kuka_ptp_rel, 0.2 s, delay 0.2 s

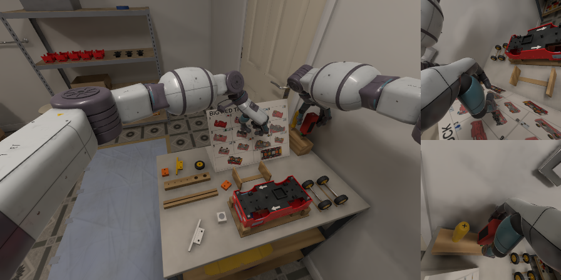R joints 112 36 -106 57 65 -94 115, 897 -474 181, -1 -1 -100, -5 -100 1, 68, tips 21 14 153, 34 102 155, 9 102 155. L joints 106 14 -91 70 113 -56 -69, 791 -174 192, 22 -9 -97, 36 93 0, 4, tips 24 -41 134, 27 -76 136, 9 -54 93. Torso joints 490. Base. Camera 194 2 664, 76 2 -66, 2 -100 0

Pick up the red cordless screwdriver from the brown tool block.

R: PTP_REL {A1 -0.05, A2 -0.01, A3 0.02, A4 -0.05, A5 -0.02, A6 0.04, A7 -0.01}
R: GRIP(68.1)
